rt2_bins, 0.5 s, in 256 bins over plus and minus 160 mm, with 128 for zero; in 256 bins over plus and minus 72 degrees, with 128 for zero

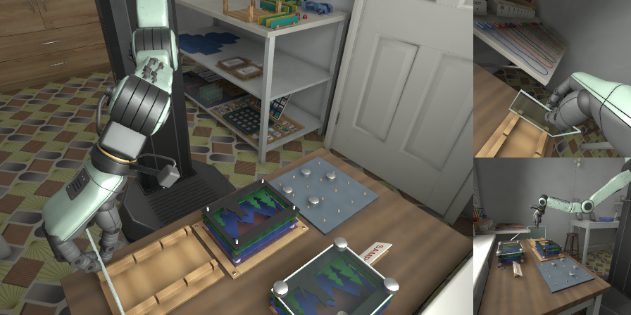R 679 -400 861, 0 0 -100, 3 -100 0, 0, tips 19 46 148, 30 63 149, 7 63 150, -13 52 67. Base. Camera 1057 -388 1304, -65 45 -61, 57 82 1

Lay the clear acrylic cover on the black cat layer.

0 128 128 145 128 128 128 255 128 128 128 128 128 128 128 128 128 128 128 128 128 128 128
